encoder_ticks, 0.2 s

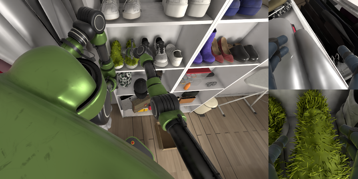R joints -52 62 37 47 -49 59, 591 518 1318, 60 60 -52, 71 -71 0, 98, tips 0 -58 146, 12 57 147, -12 57 147. L joints 45 42 141 36 107 23, 114 446 1498, -57 18 -80, -77 -44 46, 95, tips 0 57 146, 12 -55 147, -12 -55 147. Torso joints 816. Camera 87 50 1808, 41 35 -84, 65 -76 0
1451,2758,2469,2583,1492,2721,98,0,-58,146,12,57,147,-12,57,147,2562,2521,3650,2453,3264,2310,95,0,57,146,12,-55,147,-12,-55,147,816

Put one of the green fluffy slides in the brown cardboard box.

1452,2775,2428,2599,1503,2701,98,0,-59,146,12,57,147,-12,57,147,2561,2521,3651,2453,3263,2309,96,0,58,146,12,-56,147,-12,-56,147,816
